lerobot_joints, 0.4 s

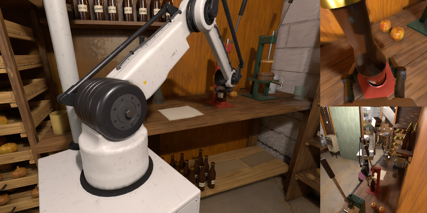R joints -10 57 129 39 49 129, 950 290 96, 56 59 -58, 72 -69 0, 82. Torso joints 362. Base. Camera -93 -370 378, 56 77 -32, 80 -59 -2
{"j1.pos": -10.5, "j2.pos": 56.8, "j3.pos": 129.4, "j4.pos": 39.4, "j5.pos": 48.6, "j6.pos": 129.0, "grip.pos": 65, "t1.pos": 362.2, "forward.pos": 0.0, "left.pos": 0.0, "turn_left.pos": 0.0}

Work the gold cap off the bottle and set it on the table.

{"j1.pos": -10.0, "j2.pos": 54.5, "j3.pos": 129.5, "j4.pos": 40.7, "j5.pos": 48.1, "j6.pos": 127.6, "grip.pos": 65, "t1.pos": 362.2, "forward.pos": -0.2, "left.pos": 0.1, "turn_left.pos": 0.0}
